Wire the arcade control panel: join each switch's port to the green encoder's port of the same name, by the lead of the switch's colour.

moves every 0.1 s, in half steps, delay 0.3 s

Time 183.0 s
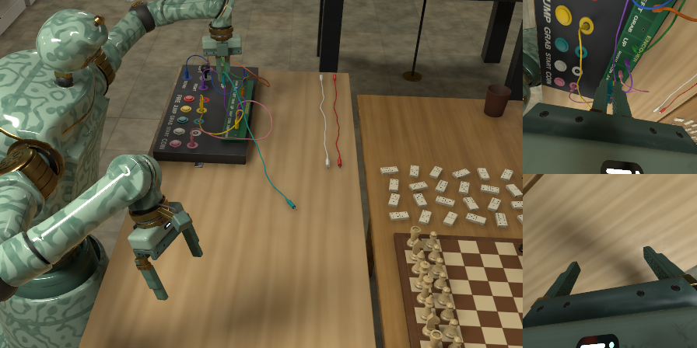C538 R469714456531594485456500410110e393693435 L473728667503598481599499511010e413695707

L467574495473494496500e429536498
L486562500488496499500e465520498
L493550500
L494540501
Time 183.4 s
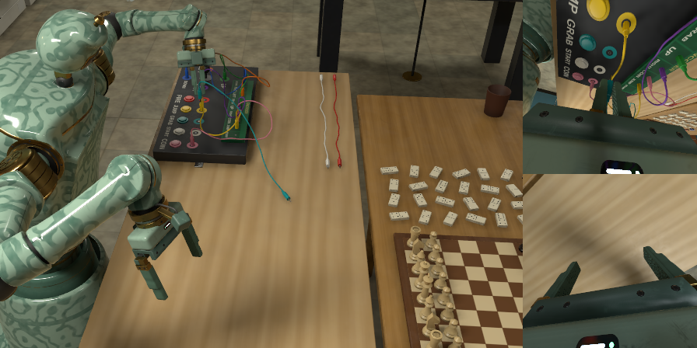C538 R469714456531594485456500410110e393693435 L456742664510586451598500520010e382706711

L496524502501500498500
hold
hold
hold
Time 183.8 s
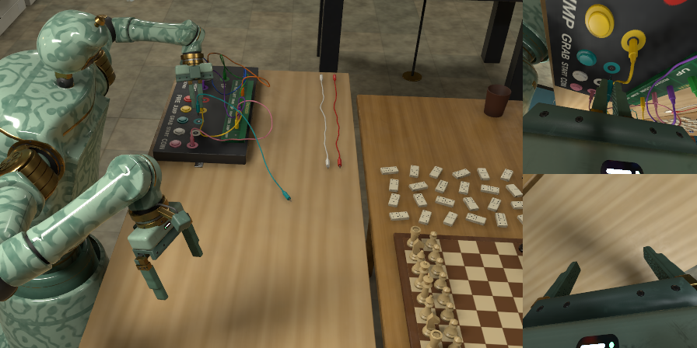C538 R469714456531594485456500410110e393693435 L455751665510586450598501521010e380708710

L501506496
L500514493
L501514496
L500510500
L500508500
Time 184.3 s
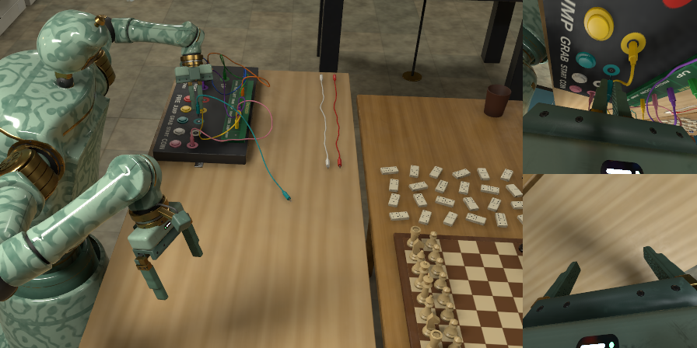C538 R469714456531594485456500410110e393693435 L455752664511586450598500521010e380708710

L500508500
L500508500
L497508501
hold
